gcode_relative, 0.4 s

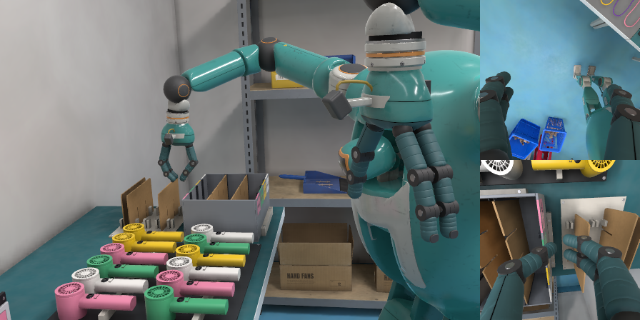R 415 -506 156, 6 -6 -100, 87 -48 8, 8, tips 0 -13 146, 12 12 146, -12 12 147. L 359 357 316, 0 0 -100, 0 -100 0, 126, tips 0 75 145, 12 -74 147, -12 -74 147. Base. Camera 687 801 497, -32 -92 -23, -94 34 -5

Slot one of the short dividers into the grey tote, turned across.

T1 G91 G1 X36.4 Y-38.0 Z-14.0 A0.5 B-0.1 C0.1 S8.2
